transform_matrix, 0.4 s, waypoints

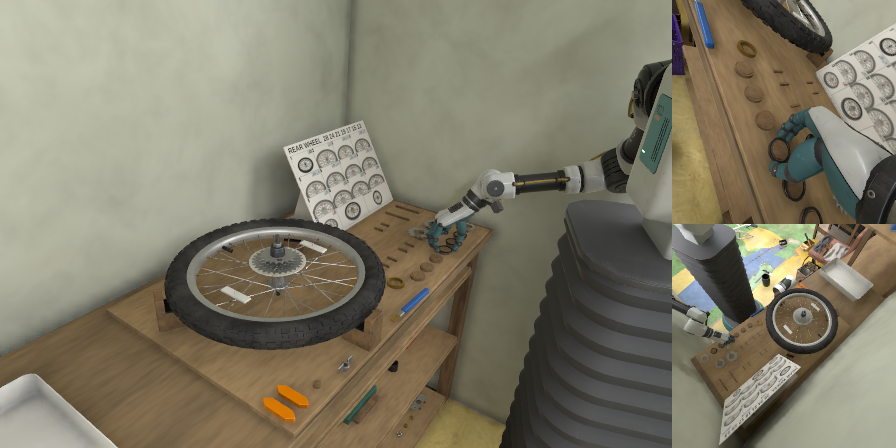R 357 -422 810, 1 0 -100, 94 34 1, 40, tips 15 19 125, 24 73 126, 7 74 126, -10 40 66, -21 39 59. Base. Camera 359 828 1477, 23 -86 -45, -96 -27 4
matrix: -0.342 0.940 0.013 0.357 0.940 0.342 0.005 -0.422 0.000 0.014 -1.000 0.810; gripper: 0.040; thumb: 0.015 0.019 0.125; index: 0.024 0.073 0.126; middle: 0.007 0.074 0.126; ring: -0.010 0.040 0.066; little: -0.021 0.039 0.059
base: 0.000 0.000 0.000

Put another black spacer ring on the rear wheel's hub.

matrix: -0.342 0.939 0.014 0.358 0.940 0.342 0.005 -0.422 0.000 0.014 -1.000 0.818; gripper: 0.020; thumb: 0.016 0.040 0.120; index: 0.023 0.064 0.124; middle: 0.006 0.063 0.123; ring: -0.010 0.040 0.061; little: -0.020 0.039 0.055
